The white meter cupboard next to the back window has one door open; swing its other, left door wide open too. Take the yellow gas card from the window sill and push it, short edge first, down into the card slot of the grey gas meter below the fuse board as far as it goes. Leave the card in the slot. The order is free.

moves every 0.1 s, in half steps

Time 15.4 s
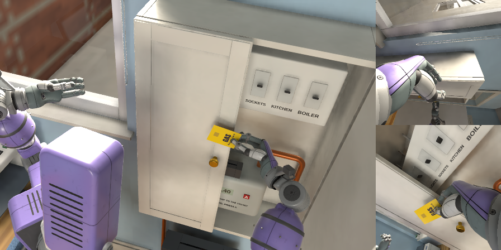C542 R544681431407500537537500593000t518550622i521561624m504558626r485626613e544719336 L431653452591463481466461414026t515474624i520433626m504433625r487433622e392734452

R492502507500490500500
R484502508500480500500
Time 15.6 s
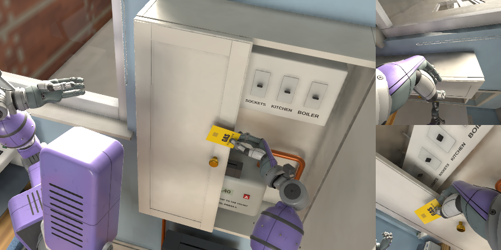C542 R543681432406500533533500594000t518550622i521561624m504558626r485626613e543718338 L431653452591463481466461414026t515474624i520433626m504433625r487433622e392734452

R478500508500476500500
R478500503498476499500
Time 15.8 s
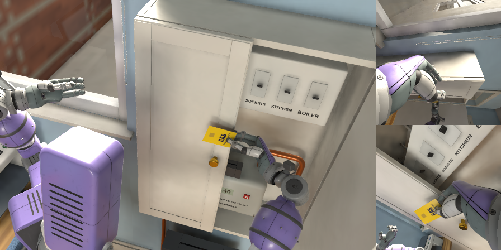C542 R541681432403500524524500597000t518550622i521561624m504558626r485626613e541715342 L431653452591463481466461414026t515474624i520433626m504433625r487433622e392734452

R484498488498480499500
R494500472500484497500
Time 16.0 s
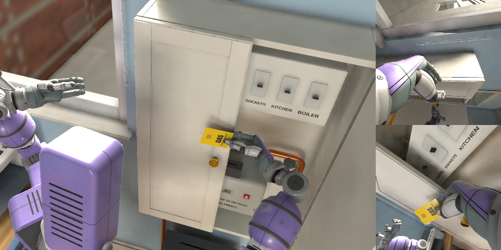C542 R540681431402500519519500598000t518550622i521561624m504558626r485626613e540712345 L431653452591463481466461414026t515474624i520433626m504433625r487433622e392734452

R499500456501484496500
R496498443499482494500t500505495i499488495m499500499r500493505
